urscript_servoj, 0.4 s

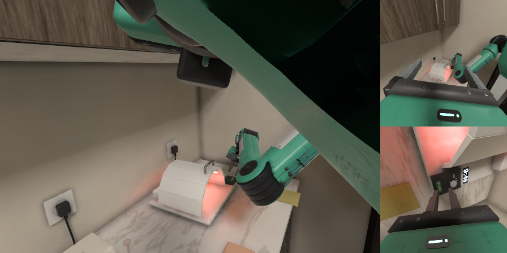R joints 57 -8 102 120 146 80 -164, 312 -625 81, 21 -34 -92, 71 -60 38, 26. L joints 67 18 -28 86 -61 79 -55, 602 17 584, -24 -96 -13, -93 27 -25, 110. Torso joints 807. Camera 672 245 561, -17 -95 -25, -98 19 -6
servoj([1.0016, -0.1473, 1.7854, 2.0989, 2.5448, 1.3933, -2.8694]) # right
rq_move(195) # right
servoj([1.1696, 0.3224, -0.4923, 1.4986, -1.0561, 1.3871, -0.9551]) # left
rq_move(0) # left
set_torso([0.807])

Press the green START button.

servoj([1.0203, -0.1969, 1.6977, 2.3120, 2.4861, 1.5697, -2.9064]) # right
rq_move(47) # right
servoj([1.1680, 0.3226, -0.4926, 1.5002, -1.0567, 1.3864, -0.9557]) # left
set_torso([0.808])
